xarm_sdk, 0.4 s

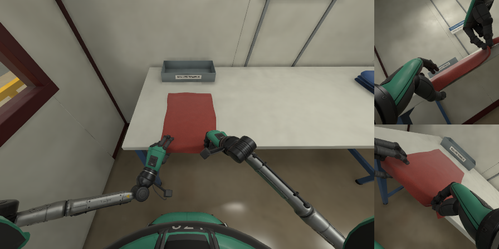R 411 -94 820, 6 12 -99, 96 25 9, 0, tips 14 43 124, 23 52 126, 5 57 124, -10 43 56, -22 42 51. L 431 82 799, 79 -32 -53, -51 14 -85, 63, tips 15 -8 125, 24 -86 126, 7 -85 126, -10 -40 66, -21 -39 60. Base. Head 0 46. Camera 114 0 1340, 64 0 -77, 0 -100 0
right.set_servo_cartesian([410.9, -94.4, 819.8, 174.8, -5.7, 104.9])
right.set_gripper_position(0)
right.move_thumb(14.2, 42.7, 124.4)
right.move_index(23.3, 52.0, 125.8)
right.move_middle(5.1, 56.7, 123.9)
right.move_ring(-10.0, 43.2, 56.0)
right.move_little(-21.9, 41.8, 50.9)
left.set_servo_cartesian([431.2, 82.0, 798.8, -121.8, -2.8, -110.1])
left.set_gripper_position(556)
left.move_thumb(14.9, -7.8, 124.7)
left.move_index(24.0, -85.8, 125.7)
left.move_middle(6.8, -85.3, 125.6)
left.move_ring(-9.7, -40.2, 66.0)
left.move_little(-21.0, -39.1, 59.6)
base.move(0.0, 0.0, 0.0)
head.move(-0.1, 45.8)

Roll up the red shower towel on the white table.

right.set_servo_cartesian([411.0, -94.4, 819.8, 174.8, -5.7, 104.8])
right.move_thumb(21.5, 85.3, 97.4)
right.move_index(17.7, 28.8, 113.8)
right.move_middle(4.8, 38.2, 113.9)
right.move_ring(-10.2, 43.1, 55.7)
right.move_little(-21.5, 41.8, 50.9)
left.set_servo_cartesian([424.5, 81.8, 807.4, -121.8, -2.9, -110.2])
left.set_gripper_position(554)
left.move_thumb(14.8, -8.8, 124.5)
left.move_index(23.9, -85.9, 125.2)
left.move_middle(6.8, -85.5, 125.6)
left.move_ring(-9.8, -40.2, 66.0)
left.move_little(-21.5, -38.8, 59.2)
